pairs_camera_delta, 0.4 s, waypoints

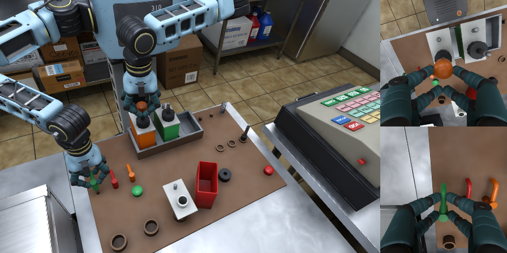R -282 147 677, -6 70 71, 89 -29 36, 4, tips 18 -10 129, 19 10 129, -19 14 130, -19 -15 130. L -135 -48 666, -9 66 75, 97 -10 21, 26, tips 18 21 131, 19 -22 131, -19 -9 127, -19 7 127. Base. Camera 703, 9 -65 -75

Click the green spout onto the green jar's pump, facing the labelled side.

R: position x=+0 y=+0 z=+0 grip=-4 thumb thumb_x=+0 thumb_y=+8 thumb_z=-4 index index_x=+0 index_y=-14 index_z=-7 middle middle_x=+0 middle_y=-21 middle_z=-11 ring ring_x=+0 ring_y=+21 ring_z=-11 | L: position x=+0 y=+5 z=+6 rotation rx=+0.1 ry=+0.0 rz=+0.0 grip=-15 thumb thumb_x=+0 thumb_y=-10 thumb_z=-3 index index_x=+0 index_y=+16 index_z=-5 middle middle_x=+0 middle_y=+1 middle_z=+0 ring ring_x=+0 ring_y=-1 ring_z=+0 | base forward=+0 left=+0 turn_left=+0.0
